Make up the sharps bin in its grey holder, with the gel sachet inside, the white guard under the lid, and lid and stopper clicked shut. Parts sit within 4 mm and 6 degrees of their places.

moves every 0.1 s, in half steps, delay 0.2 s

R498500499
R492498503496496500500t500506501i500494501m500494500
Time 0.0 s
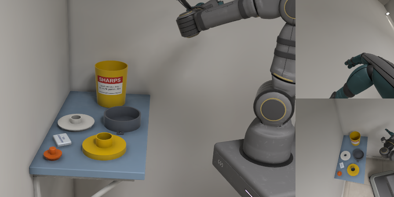C524 R548568603484513598593469520081t513490603i518589604m503590605e595549512

R482496508489490500500t500511501i500489501m500488500
R461506517478482500500t500512501i500488501m500488500
R435528529470474499500t500512500i500489500m500488500
R412550539466468500500t500511500i500489500m500488500
R397570546464466499500t500512500i500490500m500488500
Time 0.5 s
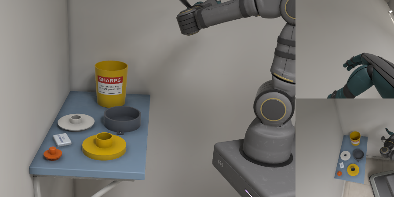C524 R546568604480518596592470525067t513500605i518578606m503579605e596549512

R389580550466468500500t500511500i500490500m500489500
R386586551468470501500t501515498i500492499m500496499
R386588551470472499500t500499500i500498500m500498500
R388588552472474500500t500501500i500499500m500498500
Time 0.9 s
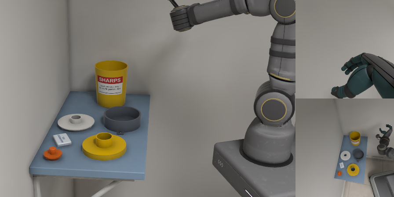C524 R532577610465535587586477545040t513513605i518565606m503565605e589549515

R388588552472474500500t501516496i500487497m500493498
R386590551474476501500t500501500i500499500m500498500
R386588551474476501500
R386588551477478500500
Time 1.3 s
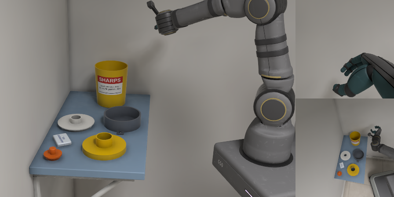C524 R516589617454546576580484558032t513518604i518561605m503562605e574551520

R386586553478480500500
R384586552480482501500m500501500
R394576547483484500500
R410564539487486501500
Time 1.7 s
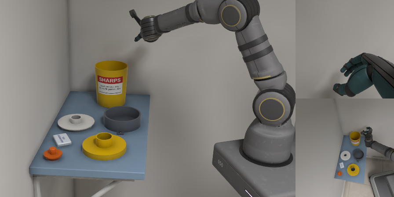C524 R496605625445557562571493570030t513518604i518561605m503560605e560559528

R438544528
R466526517
hold
hold
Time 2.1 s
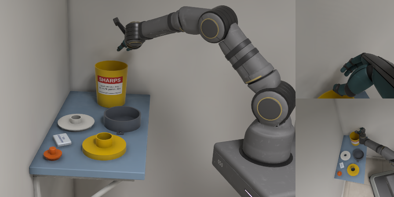C524 R481616632441561553566499575031t513518604i518561605m503561605e550569537

hold
R500502500i500499500
R502516507498500499500t500505500i500495500m500495500
R504534512
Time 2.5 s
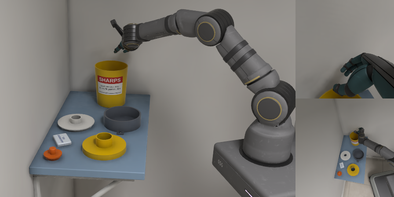C524 R479618633440561552565500576031t513518604i518561605m503561605e548571538

R503550514i500494500m500495500
R502556507t500504500i500494500m500495500
R501556503t500504500i500494500m500495500
R500552500t500504500i500494500m500495500
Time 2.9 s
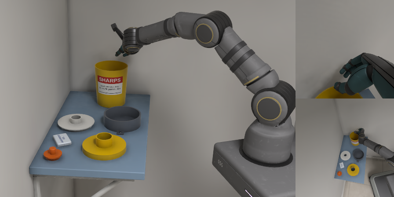C524 R479623634440562551565500576021t513522604i518555606m503556605e548573539

R500548500t500504500i500494500m500495500
R498546499t500504500i500494500m500495500
R501540498t500504500i500494500m500495500
R501534498t500504500i500494499m500495500
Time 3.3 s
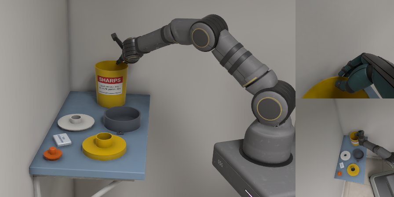C524 R479630634440562551565500576011t513527604i518549606m503550605e545575540

R501522498t500505500i500496499m500495500
Rt500505500m500496500
Rt502519492i498487494m500494496
R498502499t505536478i497474485m501488492
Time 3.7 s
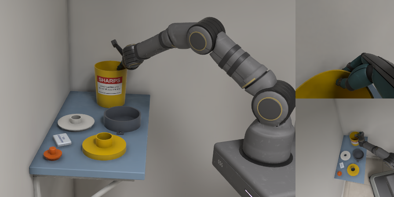C524 R480636634440562551565500576001t513531605i518543606m503544606e544578540

Rt508545462i494467476m501483488
R498498499
R499488497i494465474m502482488
R498472493t508543464
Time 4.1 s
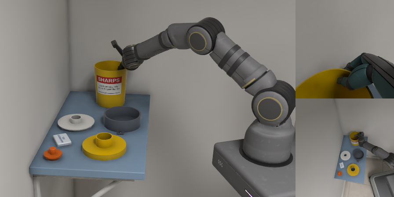C524 R479636634440562551565500576000t513534604i518542605m503544605e543578540

R498448478500498500500m501481488
R494432459500494500500
R491420434500490500500
R489416417500486500500
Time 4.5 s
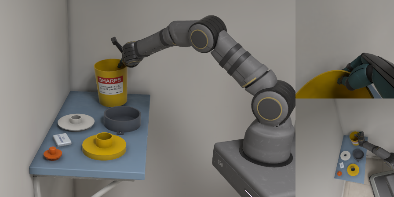C524 R479632633440562551565500576000t511534603i518541605m503544605e544576539

R488420403498476499500
R486430396498468499500t512544463i495468475m501480486
R486448396496458500500
R489462406497452501500
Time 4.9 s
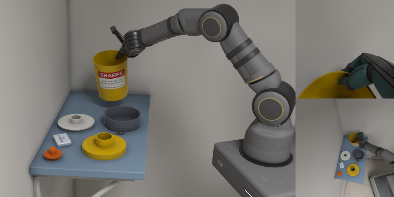C524 R478621622437562547560500580000t511534603i518540605m503545606e550566533

R489478417496448500500
R490488430496446499500
R492496441496446499500
R493502450498448499500
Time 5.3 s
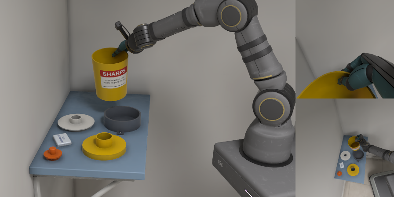C524 R475614605427562527536502593000t511534604i518540605m504545605e561558526

R496504460497450501500
R496508466496454500500
R497508475496460500500e526496523
R498506482498470499500e527498530
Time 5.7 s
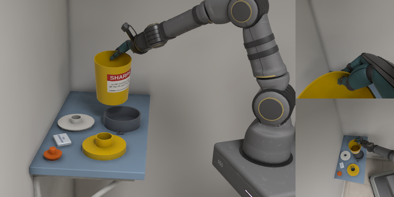C524 R474614597422563505509503600000t511534604i518540605m504545605e567555525

R498504489498476499500e528500534
R497502490500482500500e527502536
R497504490500484500500e527504536
R497502492500486500500
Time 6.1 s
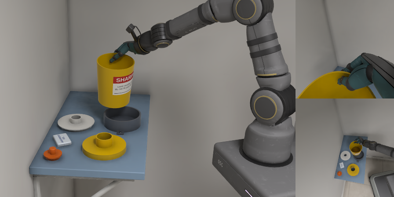C524 R474615593423563491492504600000t511534603i518540605m504545605e571554528

R498504493498488499500
R498502493497488501500
R498504493497488501500
R498502493499486502500t513544463i495468476m501479486
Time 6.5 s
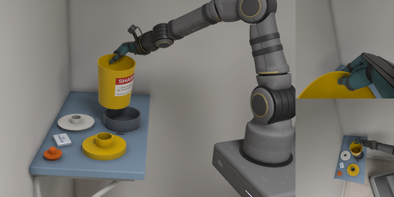C524 R473615592424563485484504599000t511534603i518540605m504545605e575555534

R498504493500486500500
R498502495500484500500
R497504492498484499500
R497504492498482499500
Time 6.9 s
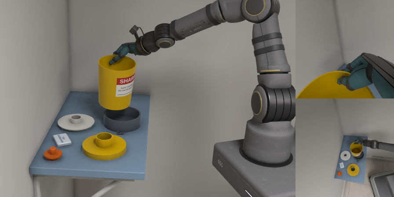C524 R473616591425563480478505597000t512534604i518540605m504545605e579556540

R497504492497478501500
R497504490497474501500
R497504492497470501500
R497504492497468501500
